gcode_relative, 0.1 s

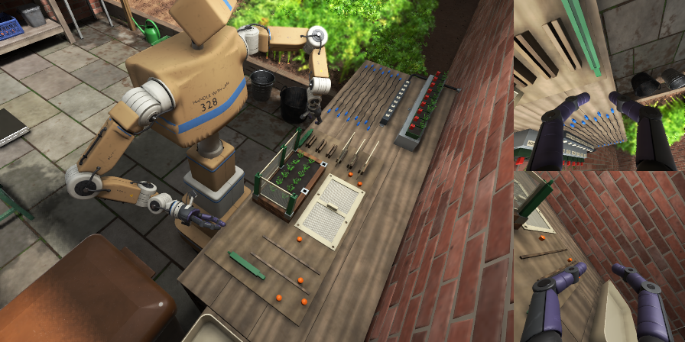R 362 -343 234, 97 25 0, 16 -60 78, 38, tips 0 -28 146, 0 27 147. L 328 478 129, -1 41 -91, -97 23 12, 28, tips 0 23 146, 0 -22 147. Base. Camera 675 -620 1073, -33 52 -79, 82 58 4

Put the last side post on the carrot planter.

T1 G91 G1 X0.0 Y0.0 Z0.0 A0.0 B0.0 C0.0 S38.4
T2 G91 G1 X-0.3 Y9.0 Z-15.1 A1.7 B-2.6 C3.9 S28.4
